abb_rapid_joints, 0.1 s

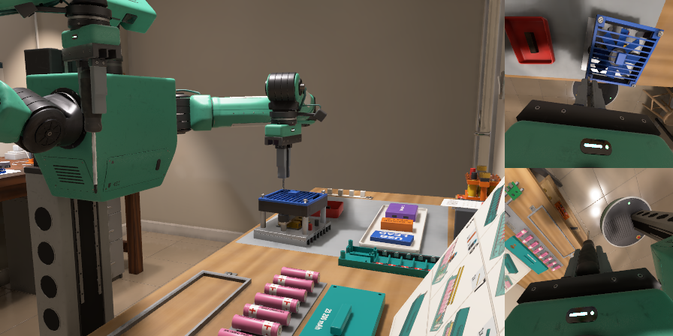R joints 156 71 -116 130 -51 106 -12, 333 -327 304, -1 0 -100, -95 32 1, 29. L joints 90 39 -79 118 95 -99 75, 484 128 134, 0 0 -100, -8 -100 0, 8. Torso joints 556. Base. Camera 877 -852 309, -43 89 -15, 90 44 -1
T_ROB_R: MoveAbsJ [155.5,71.1,-116.2,130.2,-50.9,105.5,-11.9], vmax, fine, tool0;
T_ROB_R: g_MoveTo 28.7;
T_ROB_L: MoveAbsJ [90.4,38.6,-79.5,117.7,95.2,-99.2,75.1], vmax, fine, tool0;
T_ROB_L: g_MoveTo 7.7;
Set_torso [555.7];
Set_base [0.0,0.0,0.0];

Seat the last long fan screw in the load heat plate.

T_ROB_R: g_MoveTo 0.0;
T_ROB_L: MoveAbsJ [90.2,38.6,-79.6,117.8,94.9,-99.0,75.1], vmax, fine, tool0;
T_ROB_L: g_MoveTo 0.0;
